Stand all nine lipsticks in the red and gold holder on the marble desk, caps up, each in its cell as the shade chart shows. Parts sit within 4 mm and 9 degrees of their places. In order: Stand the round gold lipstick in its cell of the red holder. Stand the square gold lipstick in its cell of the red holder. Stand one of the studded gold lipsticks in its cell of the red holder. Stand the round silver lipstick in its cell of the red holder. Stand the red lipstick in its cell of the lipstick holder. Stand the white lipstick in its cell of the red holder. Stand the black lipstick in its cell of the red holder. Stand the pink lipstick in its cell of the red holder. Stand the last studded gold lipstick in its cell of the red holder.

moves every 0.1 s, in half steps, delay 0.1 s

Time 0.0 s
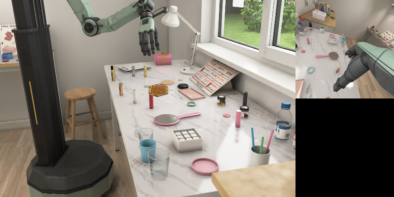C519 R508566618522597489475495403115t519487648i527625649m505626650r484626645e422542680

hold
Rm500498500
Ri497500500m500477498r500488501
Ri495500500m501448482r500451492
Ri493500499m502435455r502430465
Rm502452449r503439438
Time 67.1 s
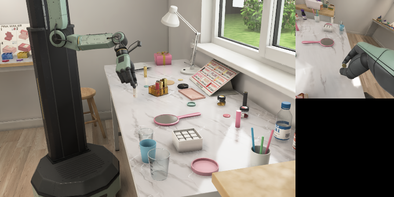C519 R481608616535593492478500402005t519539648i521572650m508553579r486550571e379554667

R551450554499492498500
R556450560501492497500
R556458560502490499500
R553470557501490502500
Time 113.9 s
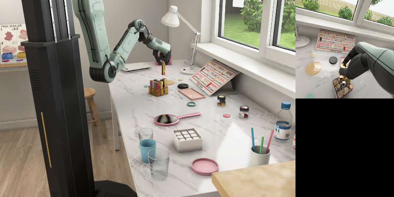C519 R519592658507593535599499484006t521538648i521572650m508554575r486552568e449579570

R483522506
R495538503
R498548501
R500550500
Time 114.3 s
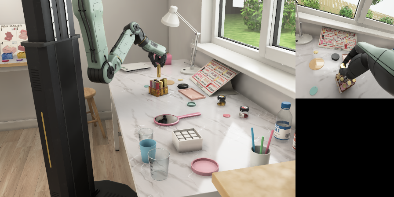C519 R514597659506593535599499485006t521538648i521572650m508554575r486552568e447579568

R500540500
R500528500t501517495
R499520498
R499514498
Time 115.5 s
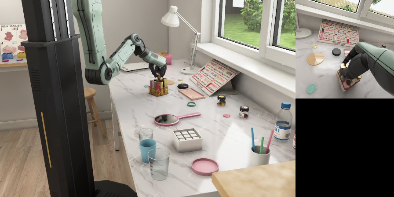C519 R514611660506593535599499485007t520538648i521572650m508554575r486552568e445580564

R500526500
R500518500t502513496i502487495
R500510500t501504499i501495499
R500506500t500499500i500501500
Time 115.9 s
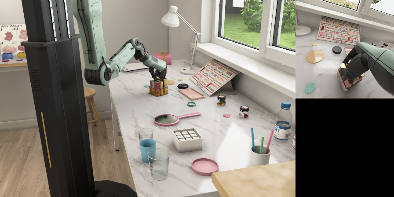C519 R514616660506593535599500485007t520537648i521572650m508554575r486552568e445580563

hold
Rt500499500i500501500
hold
Rt500497500i499502500
Ri499503500
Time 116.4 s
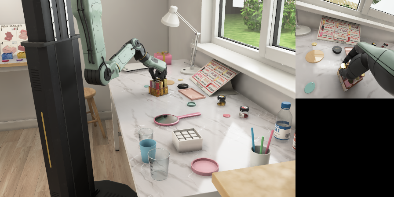C519 R514617660506593535599499485010t520535648i521574650m508554575r486552568e445580563

hold
Rt500499500i500503500m500499505r500498504
Rt500501500r500499506
Rm500499509r500499506
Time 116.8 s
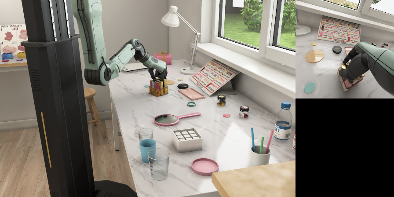C519 R514617660506593535599499485014t520533648i521577650m508554576r486551568e445580563

R500492500r500499507
R500478500m499501505r500498506
R501462497t500497501i499504500m499500503
R501448493t500495501i499505500m500500503
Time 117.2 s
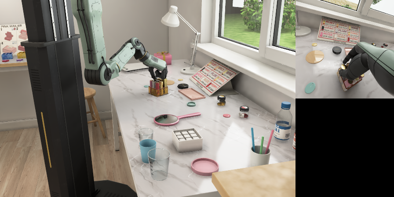C519 R514614660506593535599499485013t520534648i521579650m508553585r486549577e445580563

R502442481502500499500t500495500r500500501
R507446464504500500500m500500502
R510450445504500500500m500500502
R512450431504500500500
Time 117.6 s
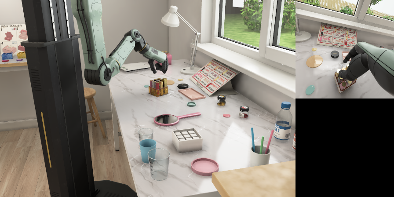C519 R515602655506593537599499485020t520529649i520583650m508553588r486548579e445580562

R513446428506500499500
R512444431
R509450439502500499500
R508458450502500499500
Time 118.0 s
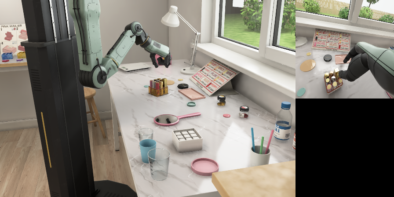C519 R517592642506591541599500485021t520528648i520584650m508553589r486548579e440580554

R507468462
R505476473
R501484484
hold
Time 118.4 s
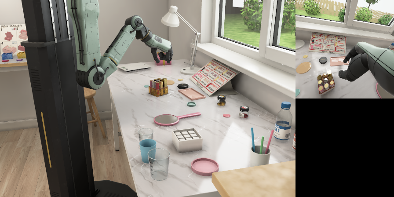C519 R519582631506591542599500485021t519528648i520584650m508553589r486548579e439580553

R500500500
hold
hold
hold
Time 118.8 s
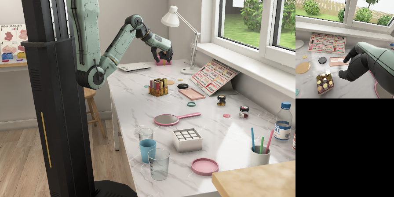C519 R519582630506591542599500485021t519528648i520584650m508553589r486548579e439580553

hold
hold
hold
hold
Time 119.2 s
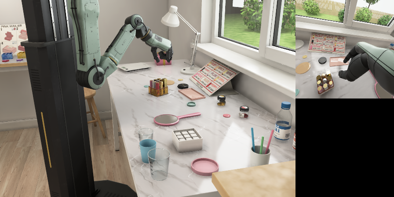C519 R519582630507591541599500485021t519528648i520584650m508553589r486548579e439580553

done
